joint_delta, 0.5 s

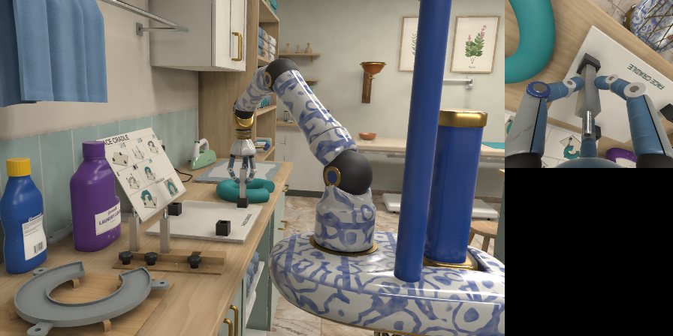R joints 43 43 -17 74 12 64 -151, 394 -450 116, -1 -2 -100, 0 100 -2, 19, tips 0 -17 145, 15 9 146, -16 8 146. Torso joints 591. Base. Camera 121 964 452, 16 -97 -20, -98 -17 2

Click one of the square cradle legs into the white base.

R503516506515502469498485t500506497i485495493m514496494
